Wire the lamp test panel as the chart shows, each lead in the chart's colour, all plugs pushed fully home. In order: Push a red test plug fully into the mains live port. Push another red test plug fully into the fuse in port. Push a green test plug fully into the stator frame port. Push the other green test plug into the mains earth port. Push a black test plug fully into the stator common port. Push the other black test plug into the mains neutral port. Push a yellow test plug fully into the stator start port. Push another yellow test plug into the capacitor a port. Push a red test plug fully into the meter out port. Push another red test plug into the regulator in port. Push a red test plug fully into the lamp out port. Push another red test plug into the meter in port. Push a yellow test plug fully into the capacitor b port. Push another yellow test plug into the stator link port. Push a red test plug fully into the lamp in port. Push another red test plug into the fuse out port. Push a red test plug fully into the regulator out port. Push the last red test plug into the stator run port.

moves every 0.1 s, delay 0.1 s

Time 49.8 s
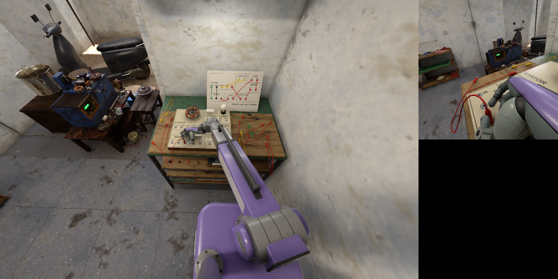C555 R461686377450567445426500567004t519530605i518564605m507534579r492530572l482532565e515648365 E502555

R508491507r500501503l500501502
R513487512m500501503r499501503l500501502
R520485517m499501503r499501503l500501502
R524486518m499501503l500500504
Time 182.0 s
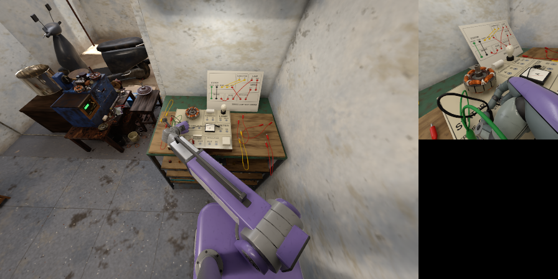C555 R452685413466567566589500546000t522535604i520558602m507532569r493529565l483531557e463648347 E502555

Rt497496500m500502509r499501507l499500505
Rt497499500i499504501m500502511r499501505l499501510
Rt497499500i499502501m499502511r499502508l499501507
R502498498m499502507r500501503
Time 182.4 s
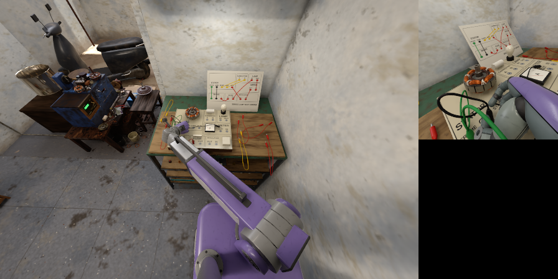C555 R452685413466567566589500546003t519531604i518564604m507534579r492530571l482531564e463648347 E502555

R504495495m500501504r500501503l500501502
R506491490i500501500m500501503r500501504l500501505
R509487484
R510485476
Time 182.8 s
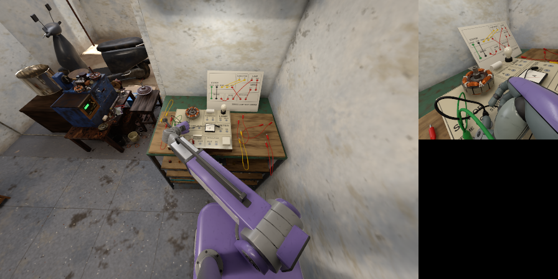C555 R454682411466567566589500546006t518530604i518566605m506535586r492531577l482532568e464646345 E502555

R510486472m500501501
R507491479
hold
hold
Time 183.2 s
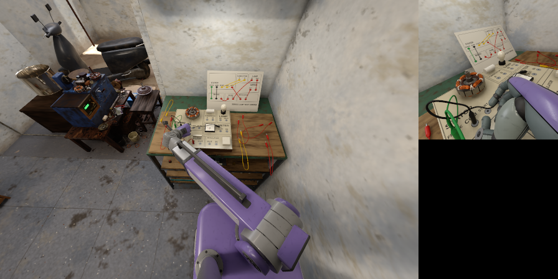C555 R457678402466567566589500546006t518530604i518566605m506536587r492531578l482532570e468642336 E502555

hold
hold
R496505513
R492512526t500501500i500499500
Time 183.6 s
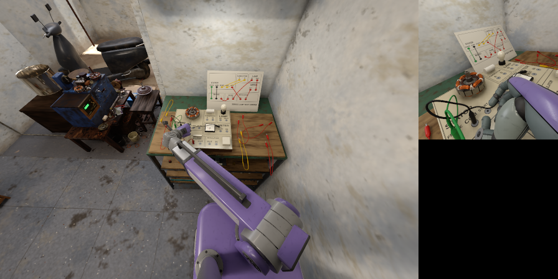C555 R457678402466567566589500546006t518530604i518566605m506536587r492531578l482532570e468642336 E502555

R490514528t500502499i500498499m500500499r500500499
R492512519t500505498i500496498m500499497r500499497l501499498
R495507510t500500499i500499500m499500500r499500500l501500501
R498504506t500502500i500498500m500500499r500500499l501500500
